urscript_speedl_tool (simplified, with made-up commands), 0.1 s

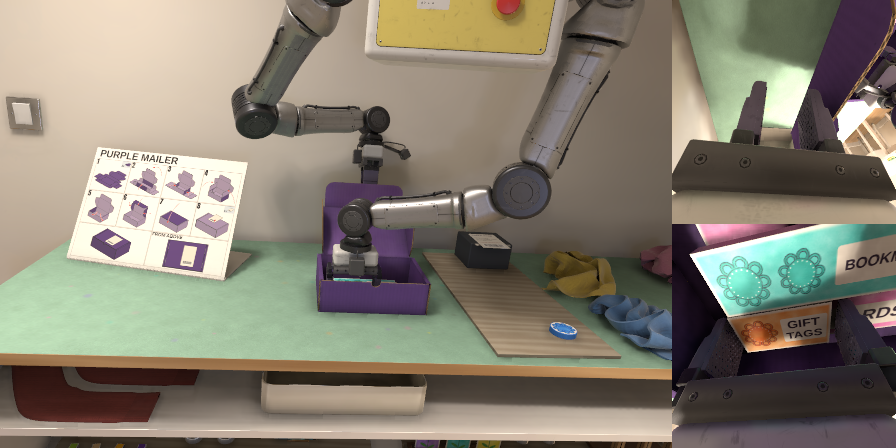R 68 438 935, 1 100 -1, 100 -1 7, 91. L 108 251 1215, 1 97 -25, 6 -25 -97, 34. Base. Camera 466, 2 29 96, 100 -7 0

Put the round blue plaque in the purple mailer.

right: speedl(in_tool([-0.001, 0.000, -0.014, 0.00, 0.00, 0.00]), a=5)
right: rq_move(8)
left: speedl(in_tool([0.000, 0.000, 0.000, 0.00, 0.00, 0.00]), a=5)
left: rq_move(164)
set_base([0.000, 0.000, 0.00])
